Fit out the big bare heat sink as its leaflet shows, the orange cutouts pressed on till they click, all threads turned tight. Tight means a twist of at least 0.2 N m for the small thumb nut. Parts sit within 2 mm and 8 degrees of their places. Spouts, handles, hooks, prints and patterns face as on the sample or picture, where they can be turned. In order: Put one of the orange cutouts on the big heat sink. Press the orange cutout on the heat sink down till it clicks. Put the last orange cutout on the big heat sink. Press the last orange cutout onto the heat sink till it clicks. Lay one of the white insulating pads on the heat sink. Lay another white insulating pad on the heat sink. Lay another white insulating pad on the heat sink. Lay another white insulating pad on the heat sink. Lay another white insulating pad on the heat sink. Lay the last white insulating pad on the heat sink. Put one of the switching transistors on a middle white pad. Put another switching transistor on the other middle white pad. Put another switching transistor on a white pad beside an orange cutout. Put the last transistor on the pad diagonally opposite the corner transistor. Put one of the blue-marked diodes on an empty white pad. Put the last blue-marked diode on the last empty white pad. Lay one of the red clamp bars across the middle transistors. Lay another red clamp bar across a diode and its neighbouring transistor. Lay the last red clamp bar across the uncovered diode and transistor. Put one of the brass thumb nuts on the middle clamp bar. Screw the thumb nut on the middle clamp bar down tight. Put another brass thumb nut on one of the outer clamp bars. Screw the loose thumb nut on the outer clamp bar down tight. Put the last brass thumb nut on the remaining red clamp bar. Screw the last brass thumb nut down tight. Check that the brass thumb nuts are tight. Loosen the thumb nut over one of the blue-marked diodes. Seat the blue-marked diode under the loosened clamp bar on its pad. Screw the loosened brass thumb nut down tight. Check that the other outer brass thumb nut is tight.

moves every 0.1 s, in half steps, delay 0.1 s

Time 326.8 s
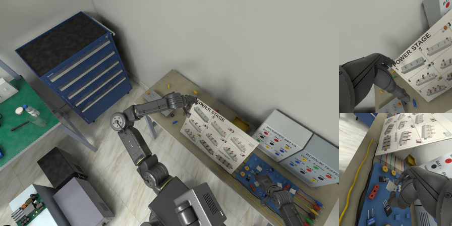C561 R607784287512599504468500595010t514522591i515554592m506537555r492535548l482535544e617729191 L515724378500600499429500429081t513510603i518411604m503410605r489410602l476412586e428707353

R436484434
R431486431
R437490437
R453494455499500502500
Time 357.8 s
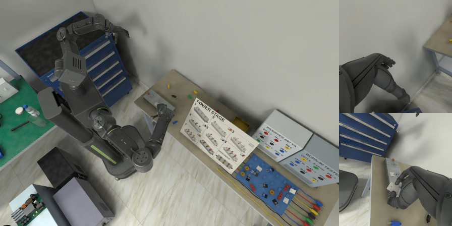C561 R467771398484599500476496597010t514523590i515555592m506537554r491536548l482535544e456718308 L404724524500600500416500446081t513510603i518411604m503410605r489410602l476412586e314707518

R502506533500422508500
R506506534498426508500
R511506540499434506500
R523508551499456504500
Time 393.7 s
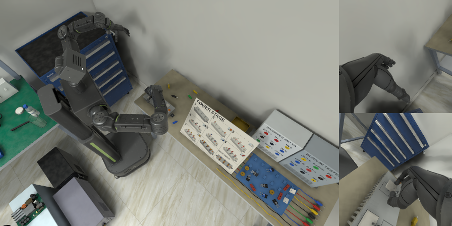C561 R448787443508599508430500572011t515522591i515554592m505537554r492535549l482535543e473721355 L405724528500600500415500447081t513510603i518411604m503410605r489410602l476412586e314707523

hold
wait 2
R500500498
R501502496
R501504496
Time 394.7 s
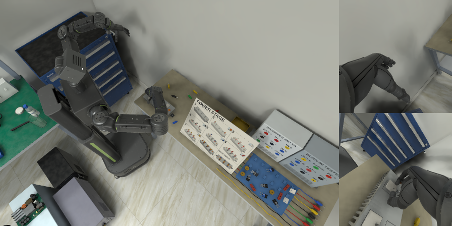C561 R448790443509599508430500571011t515522591i515554592m505537554r492535549l482535543e473722355 L405724528500600499415500447081t513510603i518411604m503410605r489410602l476412586e314707523

hold
R498506500500498498500
R498510498
R498512498
R498510498
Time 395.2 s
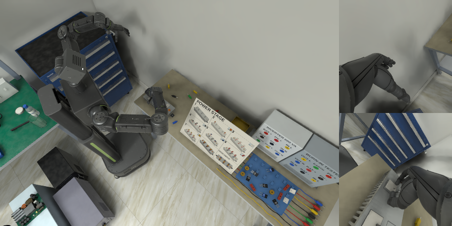C561 R448791443509599508430501571011t515522591i515554591m505537554r492535549l482535543e473723355 L405724528500600500415500447081t513510603i518411604m503410605r489410602l476412586e314707523

hold
Rt500503499i501496499
Rt500501500i500499500
Rt500499500i500501500
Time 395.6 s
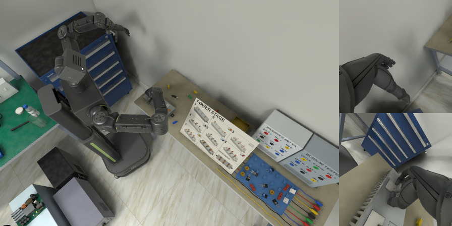C561 R448792443509599508429501571011t515522591i515554592m505537554r492535549l482535543e473724355 L405724528500600499415500447081t513510603i518411604m503410605r489410602l476412586e314707523

Rt500498500i500502500
Rt500497500i500503500
Rt499497500i499505500m500499503r500499502l500499502
Rm500499506r500499504l501498503
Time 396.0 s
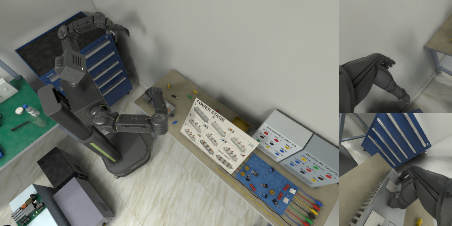C561 R448792443509599508429501571014t515520591i515557592m505537554r492535549l482535543e473724356 L405724528500600499415500447081t513510603i518411604m503410605r489410602l476412586e314707523

Rl501498503
Rm500500505
R500496500r500500502l500500501e502494502
R500486500l500500501e500488500
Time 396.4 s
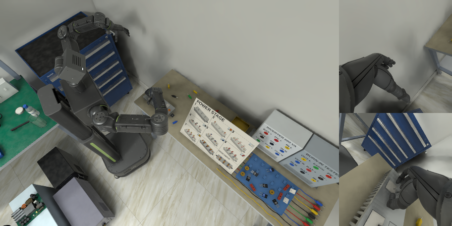C561 R448792443509599508429501571017t514518591i514560592m506536560r492534552l483533547e473724355 L405724528500600500415500447081t513510603i518411604m503410605r489410602l476412586e314707523

R500468498e499484494
R498452498e499474494
R497444497l500500501
R493442494r500500501
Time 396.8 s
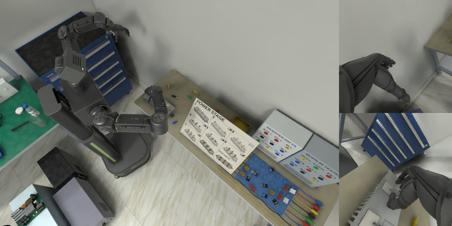C561 R449788443509599508429501571017t514518591i514560592m506536561r492534554l482533548e473721355 L405724528500600499415500447081t513510603i518411604m503410605r489410602l476412586e314707523

R484452488m500500501l500500501
R475460482r500500501l500500501
R461474475l500500501
R452486468l500500501
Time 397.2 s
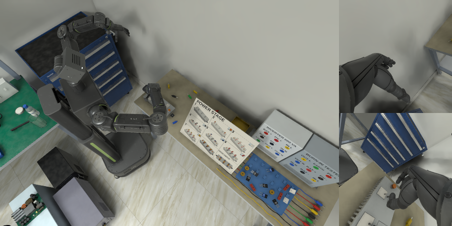C561 R446779441510599508430501571017t514518591i514560592m506536562r492534555l482533549e473716353 L405724528500600499415500447081t513510603i518411604m503410605r489410602l476412586e314706523

R446496465
R448498466t500500499e496488483
R461500475e496490491
hold
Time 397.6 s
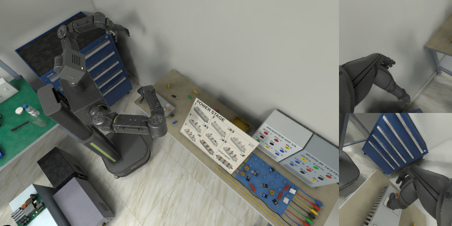C561 R437778436510599509430501571017t514518591i514560592m506536562r492534555l482533550e472715349 L405724528500600499415500447081t513510603i518411604m503410605r489410602l476412586e314706523

hold
hold
hold
R498490498
R498482498
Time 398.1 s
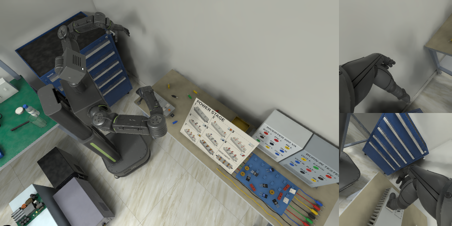C561 R436778435509599508429501571017t514518590i514560592m506536562r492534555l482533550e472714349 L405724528500600499415500447081t513510603i518411604m503410605r489410602l476412586e314707523

R498472498
R500472498
R500478498
hold
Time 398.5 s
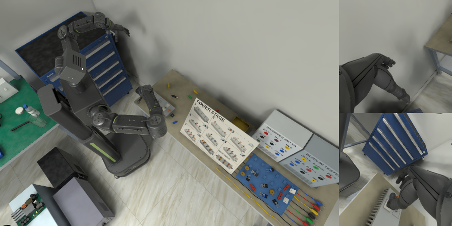C561 R436775435509599508429501571017t514518590i514560592m506536562r492534555l482533550e471712348 L405724528500600499415500447081t513510603i518411604m503410605r489410602l476412586e314707523

hold
hold
hold
B500499500
B500495501
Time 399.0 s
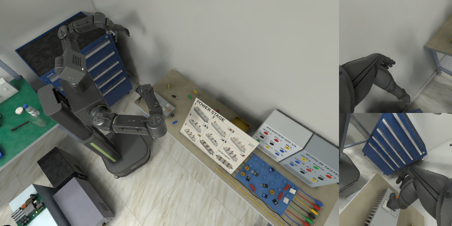C561 R436773435509599508429501571017t514518590i514560592m506536562r492534555l482533550e471712348 L405724528500600499415500447081t513510603i518411604m503410605r489410602l476412586e314707523

B501489502
B501483503
B501477503
B501472504
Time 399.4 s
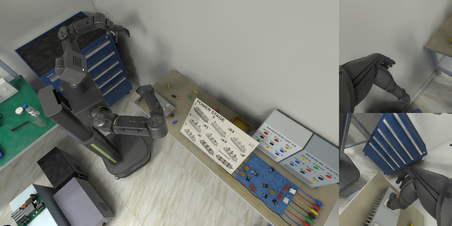C561 R438773432509599508429501571017t514518590i514560592m506536562r492534555l482533550e474712345 L406724526500600499416500446081t513510603i518411604m503410605r489410602l476412586e316707519

B502466505
B503461507
B503456507
B503451508
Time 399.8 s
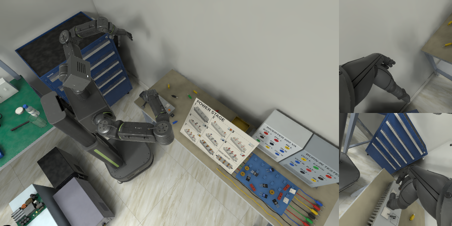C561 R445773423509599508428501570017t514518590i514560592m506536562r492534555l482533550e482712336 L412724515500600499416500445081t513510603i518411604m503410605r489410602l476412586e322707508

B503446508
B504442510
B504438510
B504435511
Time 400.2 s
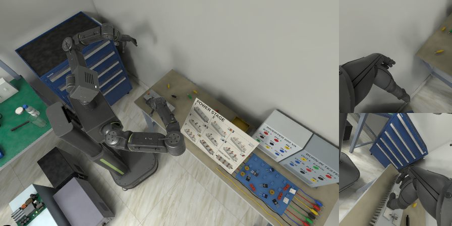C561 R457773407509599509426501568017t514518590i514560592m506536562r492534555l482533550e496712322 L422724499500600499418500443081t513510603i518411604m503410605r489410602l476412586e332707490

B504432511
B505429511
B505426511
B505424512
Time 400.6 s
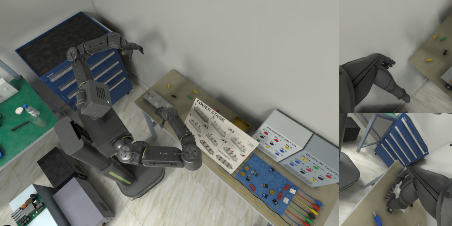C561 R471773391509599509425501566017t514518590i514560592m506536562r492534555l482533550e515712304 L433724482500600499419500441081t513510603i518411604m503410605r489410602l476412586e345707467

B505423513
B505422513
B505421513
B505421513
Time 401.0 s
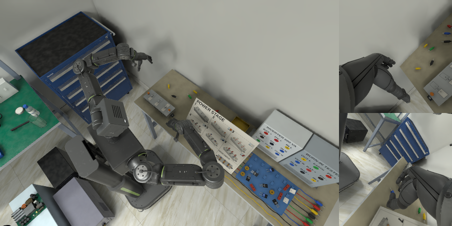C561 R492773367508599509422501563017t514518590i514560592m506536562r492534555l482533550e536712284 L451724456500600499422500438081t513510603i518411604m503410605r489410602l476412586e361707441

B506421513
B506421512
B505422512
B505424512
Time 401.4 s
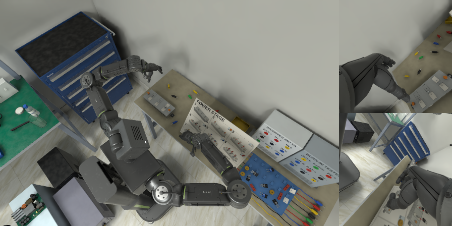C561 R512773346508599510420501560017t514518590i514560592m506536562r492534555l482533550e560712265 L468724434500600499424500435081t513510603i518411604m503410605r489410602l476412586e379707415

R497498497 B505427512
B505429511
B504432511
B504435511
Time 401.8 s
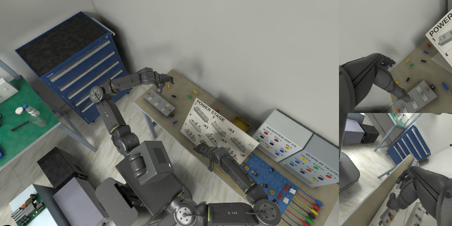C561 R532773327508599510418501557017t514518590i514560592m506536562r492534555l482533550e582712248 L485724413500600500426500433081t513510603i518411604m503410605r489410602l476412586e396707392

B504439510
B503442509
B503446508
B503451508
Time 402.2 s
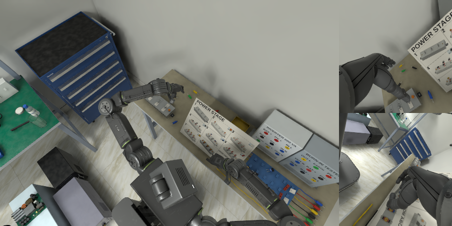C561 R549773311507599510416500555017t514518590i514560592m506536562r492534555l482533550e601712233 L499724396500600500428500430081t513510603i518411604m503410605r489410602l476412586e412707372

B503456507
B502462507
B502467506
B502472504
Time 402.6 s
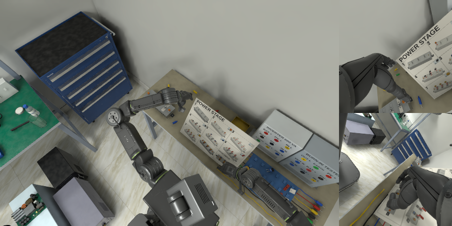C561 R562773300507599510415500553017t514518590i514560592m506536562r492534555l482533550e616712224 L510724384500600500430500429081t513510603i518411604m503410605r489410602l476412586e423707359

B502477503
B501483503
B500490502
B500495501
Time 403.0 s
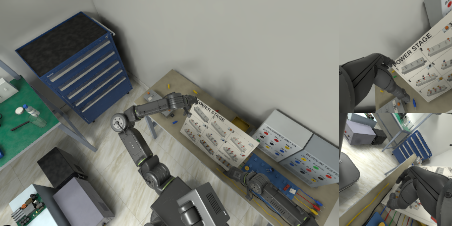C561 R569773295507599510415500552017t514518590i514560592m506536562r492534555l482533550e623712219 L516724378500600500430500428081t513510603i518411604m503410605r489410602l476412586e429707351

hold
hold
hold
hold
